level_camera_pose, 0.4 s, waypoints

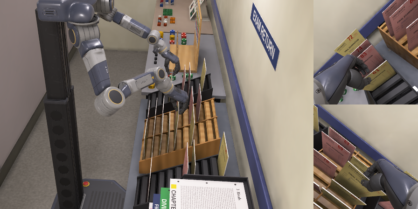R 131 970 1522, 1 99 12, 100 -2 9, 0, tips 16 39 124, 22 53 126, 4 52 124, -13 48 122, -28 49 109. L 116 1033 2010, 0 100 0, -99 0 15, 14, tips 15 -32 124, 21 -61 126, 4 -62 126, -13 -62 122, -28 -64 109. Base. Camera 2014, 2 53 85, 100 -3 0
R533743631501599512600498509000t500500500i500500500m500500500r500500500l500500500 L529758753500600500401500515014t500500500i500500500m500500500r500500500l500500500 B500500500

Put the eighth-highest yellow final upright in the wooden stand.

R534746628501599512599498512000t501511496i498491497r500498499 L527764753500600500401500516014 B501500500
